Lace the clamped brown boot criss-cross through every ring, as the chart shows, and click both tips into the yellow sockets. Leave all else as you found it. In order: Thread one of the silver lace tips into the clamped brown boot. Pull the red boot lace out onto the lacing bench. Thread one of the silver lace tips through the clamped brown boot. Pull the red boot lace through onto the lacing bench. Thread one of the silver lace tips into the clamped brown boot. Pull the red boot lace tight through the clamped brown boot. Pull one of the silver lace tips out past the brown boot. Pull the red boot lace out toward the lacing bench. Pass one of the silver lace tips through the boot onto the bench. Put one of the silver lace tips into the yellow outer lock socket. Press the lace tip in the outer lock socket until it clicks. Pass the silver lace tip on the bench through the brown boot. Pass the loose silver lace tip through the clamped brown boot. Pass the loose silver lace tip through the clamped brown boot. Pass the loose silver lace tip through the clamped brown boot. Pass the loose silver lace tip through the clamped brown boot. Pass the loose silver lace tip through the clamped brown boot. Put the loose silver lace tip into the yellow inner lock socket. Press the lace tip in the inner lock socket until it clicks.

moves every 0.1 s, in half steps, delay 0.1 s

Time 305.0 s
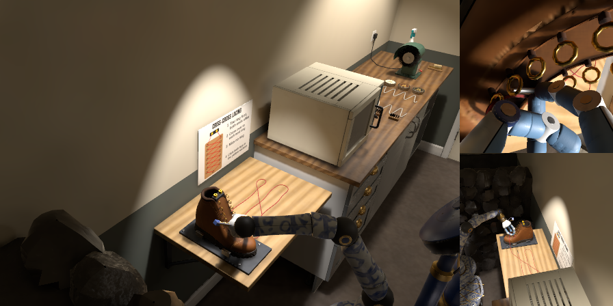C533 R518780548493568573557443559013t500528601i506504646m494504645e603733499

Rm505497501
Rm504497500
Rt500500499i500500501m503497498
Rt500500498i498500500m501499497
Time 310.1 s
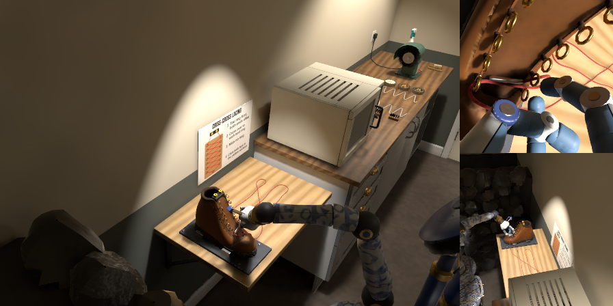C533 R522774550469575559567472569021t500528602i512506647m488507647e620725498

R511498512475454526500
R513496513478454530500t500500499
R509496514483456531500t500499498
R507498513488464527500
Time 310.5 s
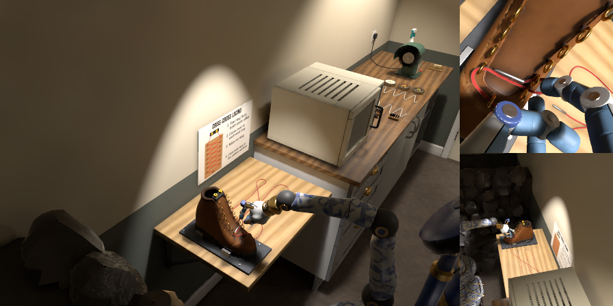C533 R524774551441573534544495589021t500529602i512506647m488507647e633721498

R503500512491474523500
R494506512495486515500
R487512513497494507500t500500501
R486514509t500501501
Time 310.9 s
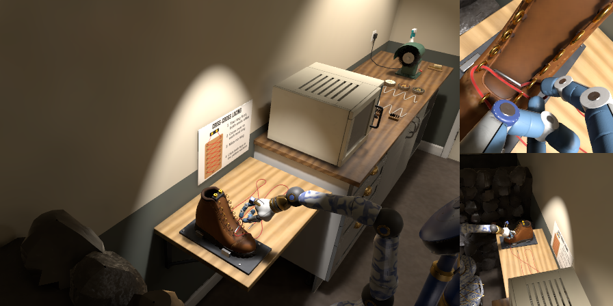C533 R523774554427565520530505595020t500528601i512506647m488507647e637721498

R490510509t500501501
R495506505
R495506503
Rt500500499
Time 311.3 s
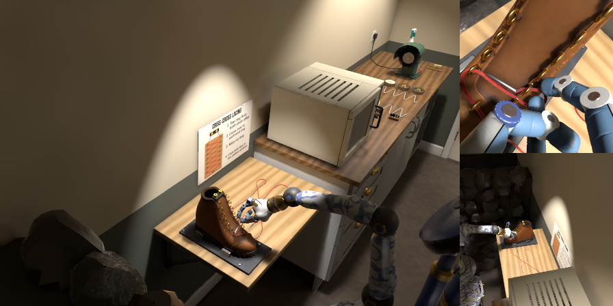C533 R521776555427566519530505595021t500529602i512506647m488507647e635721500

hold
Rt500499499i501501501
hold
Rm509495496
Rt500500501i487492494
hold
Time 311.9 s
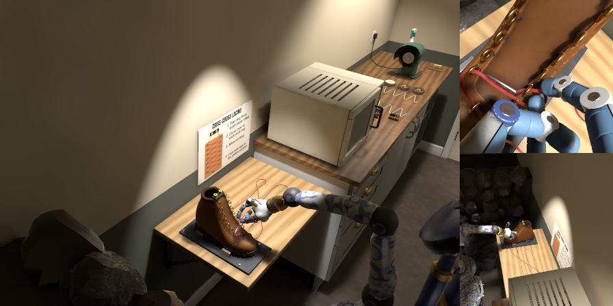C533 R521776555427566519530505595018t500528601i511507646m492505645e634722501

hold
Rt500500501
Ri492497496
Rt500500499
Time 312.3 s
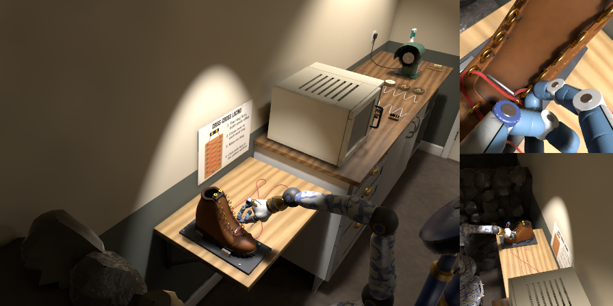C533 R521777555427566519530505595011t500528602i506502645m493501644e634722501

Rt500500498
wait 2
R503502503
R506502507t500500501
R508502508t500500502
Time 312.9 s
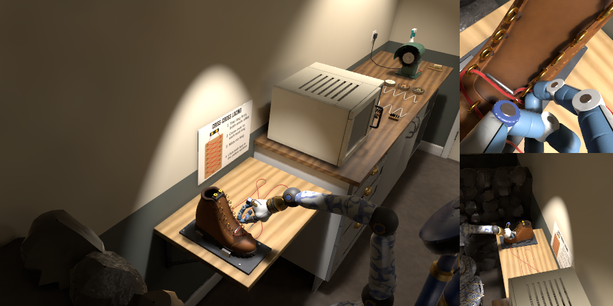C533 R521777556427566519530505595011t500528600i505502645m493501644e634722501

R508502508
R508502508
R506502507
R503500503t500500499
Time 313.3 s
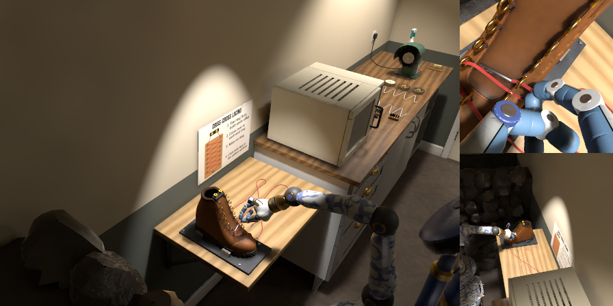C533 R523777557427566519530505595011t500528602i505502645m493500644e635721501

R500500502t500500498
hold
hold
hold
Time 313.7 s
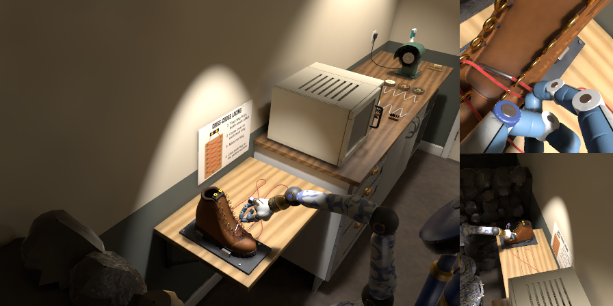C533 R523777558427566519530505595011t500528600i505502645m493500644e635722501

Rt500500501
Rt500500502
R503500503
R505500505
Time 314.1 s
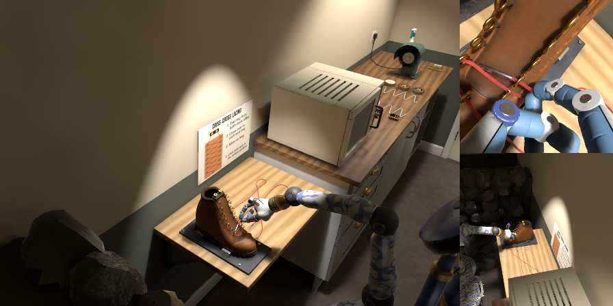C533 R523777558427566519530505595011t500528602i505502645m493500644e635722501

R506500507
R503500505t500500499
R504502507t500500498
R506500507
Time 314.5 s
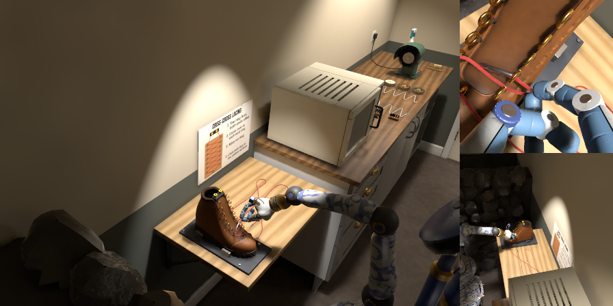C533 R524778559427566519530505595011t500528602i505502645m493500644e635721501

R506500507
hold
R502502501t500500501
Rt500500502
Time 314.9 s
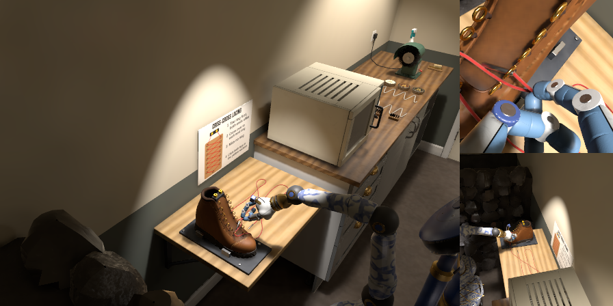C533 R525778560427566519530505595011t500528600i505502645m493500644e635722501

hold
hold
Ri504504501m495506502
Rt500500499i506505502
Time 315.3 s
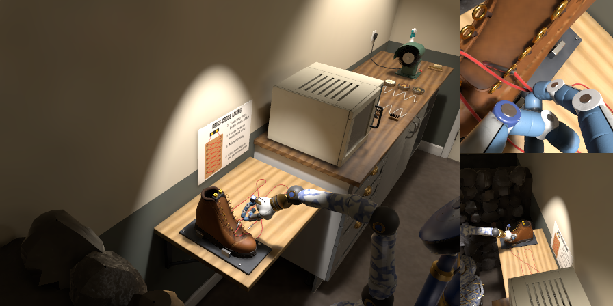C533 R525778560427566519530505595011t500528602i505502645m493501644e635721501

Rt500500498m496506502
hold
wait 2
Rt500500501
Rt500500502i501500500
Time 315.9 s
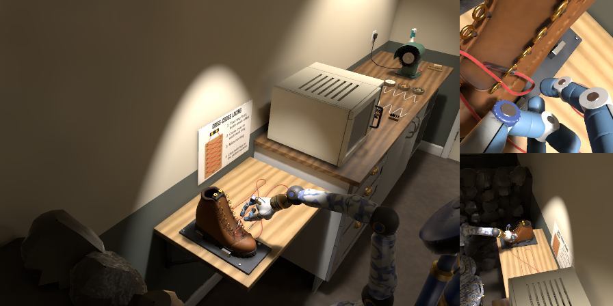C533 R525778560427566519530505595020t500528601i511506647m488507646e635721501

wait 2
R505490497
R510484491t500500499
R511480487501502498500t500500498
R507484486502508491500
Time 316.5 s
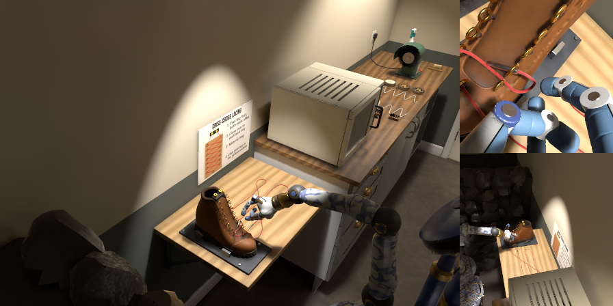C533 R526776559427566519530505595021t500528602i512506647m488507646e636721500

R498488484505516485500
R492494483507526478500
R485498479513534474500t500500501
R482498477516540474500t500500502
